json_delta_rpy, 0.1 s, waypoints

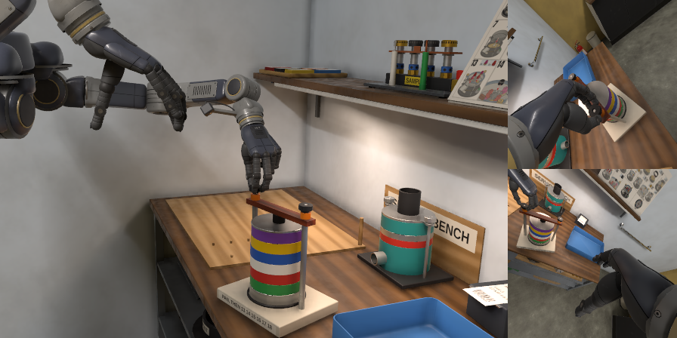R 339 -431 474, 0 0 -100, 100 0 0, 96, tips 15 -12 123, 21 106 124, 4 106 125, -13 107 122, -28 104 102. L 582 -81 272, 0 1 -100, -25 97 1, 20, tips 17 -30 124, 25 -65 125, 5 -65 125, -10 -41 57, -22 -41 52. Base. Camera 379 -1206 589, 17 96 -24, 99 -17 2

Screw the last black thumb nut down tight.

{"right": {"position": {"x": 0.0, "y": -0.8, "z": -0.2}, "rotation": {"roll": -0.2, "pitch": 0.0, "yaw": 0.1}, "thumb": {"thumb_x": -0.1, "thumb_y": 0.1, "thumb_z": 0.0}}, "left": {"position": {"x": 1.0, "y": -1.3, "z": 0.1}, "rotation": {"roll": -0.2, "pitch": 0.0, "yaw": -33.9}, "grip": 0.05, "thumb": {"thumb_x": 1.1, "thumb_y": -32.1, "thumb_z": -14.1}, "index": {"index_x": -3.8, "index_y": 16.4, "index_z": -5.9}, "middle": {"middle_x": 0.1, "middle_y": 14.5, "middle_z": -6.1}, "ring": {"ring_x": 0.1, "ring_y": -0.9, "ring_z": -0.9}, "little": {"little_x": 0.2, "little_y": -0.4, "little_z": -0.5}}, "base": {"forward": -0.1, "left": -0.2, "turn_left": 0.0}}
